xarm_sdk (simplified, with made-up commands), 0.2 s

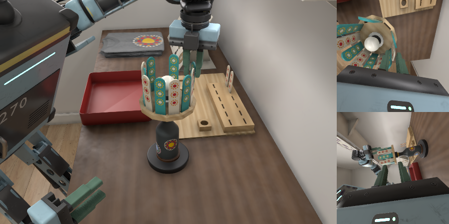R 434 -174 230, 28 96 -1, 0 -1 -100, 30. L 524 164 339, 0 -1 -100, 100 9 0, 18. Base. Camera 697 -452 695, -29 74 -61, 93 36 -1
right.set_servo_cartesian([434.2, -174.4, 229.6, -90.5, -0.3, -16.3])
right.set_gripper_position(231)
left.set_servo_cartesian([523.6, 164.1, 339.4, -179.8, 0.4, 95.1])
left.set_gripper_position(141)
base.move(0.0, 0.0, 0.0)

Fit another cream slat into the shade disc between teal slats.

right.set_servo_cartesian([433.9, -174.7, 229.4, -90.5, -0.3, -16.3])
left.set_servo_cartesian([522.5, 166.9, 381.1, -179.8, 0.4, 95.1])
base.move(0.0, -0.1, 0.0)
